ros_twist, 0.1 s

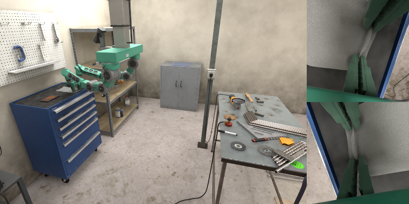R 603 -34 80, 0 24 -97, 100 -1 0, 7. L 612 34 79, 0 -24 -97, -100 2 0, 4. Base. Camera -783 1549 774, 28 -87 -40, -95 -30 -1

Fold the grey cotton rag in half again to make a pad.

right_twist: {linear: {x: -0.002, y: -0.001, z: 0.072}, angular: {x: 0.00, y: 0.00, z: 0.00}}
right_gripper: {position: 0.007}
left_twist: {linear: {x: 0.001, y: -0.001, z: 0.071}, angular: {x: 0.00, y: 0.00, z: 0.00}}
left_gripper: {position: 0.005}
cmd_vel: {linear: {x: 0.000, y: 0.000}, angular: {z: 0.00}}
